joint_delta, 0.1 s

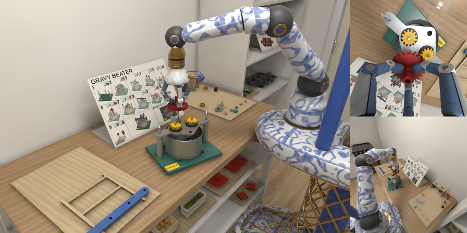R joints -72 39 -38 74 23 75 -50, 413 400 1080, -1 -2 -100, 12 99 -2, 19, tips 0 -19 132, 15 8 132, -14 8 132. Torso joints 584. Base. Camera -200 1094 1526, 59 -65 -47, -74 -67 0

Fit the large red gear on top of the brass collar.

R500502501503501495499485t500507496i490495493m510495493 B500500500
